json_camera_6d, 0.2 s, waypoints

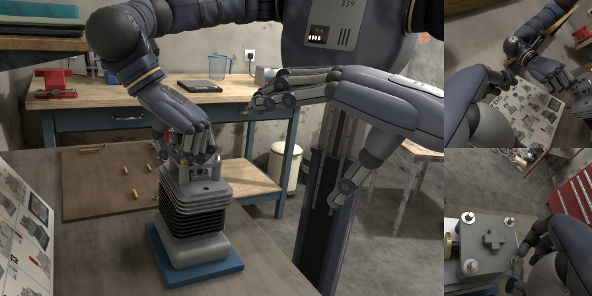R -62 29 547, -7 93 37, 98 13 -12, 1, tips 18 36 105, 18 60 108, 6 43 68, -10 40 61, -21 40 55. L 82 1 344, -57 53 63, 55 81 -18, 96, tips 15 12 123, 21 -106 124, 4 -107 125, -13 -107 121, -28 -103 103. Base. Camera 1286, 7 -93 -36
{"right": {"position": [-0.062, 0.029, 0.547], "rotation": [0.160, -0.357, 0.920, 0.984, 0.128, -0.121], "gripper": 0.001, "thumb": [0.018, 0.036, 0.105], "index": [0.018, 0.060, 0.108], "middle": [0.006, 0.043, 0.068], "ring": [-0.010, 0.040, 0.061], "little": [-0.021, 0.040, 0.055]}, "left": {"position": [0.082, 0.001, 0.344], "rotation": [0.611, -0.246, 0.752, 0.553, 0.812, -0.183], "gripper": 0.096, "thumb": [0.015, 0.012, 0.123], "index": [0.021, -0.106, 0.124], "middle": [0.004, -0.107, 0.125], "ring": [-0.013, -0.107, 0.121], "little": [-0.028, -0.103, 0.103]}, "base": [0.000, 0.000, 0.000]}

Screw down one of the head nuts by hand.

{"right": {"position": [-0.064, 0.028, 0.548], "rotation": [0.575, -0.263, 0.775, 0.815, 0.267, -0.514], "gripper": 0.000, "thumb": [0.019, 0.042, 0.103], "index": [0.019, 0.053, 0.104], "middle": [0.006, 0.043, 0.065], "ring": [-0.010, 0.040, 0.059], "little": [-0.021, 0.040, 0.054]}, "left": {"position": [0.082, 0.001, 0.343], "rotation": [0.611, -0.246, 0.753, 0.554, 0.812, -0.184], "gripper": 0.096, "thumb": [0.016, 0.012, 0.123], "index": [0.021, -0.106, 0.124], "middle": [0.004, -0.106, 0.125], "ring": [-0.013, -0.107, 0.122], "little": [-0.028, -0.105, 0.103]}, "base": [0.000, 0.000, -0.001]}
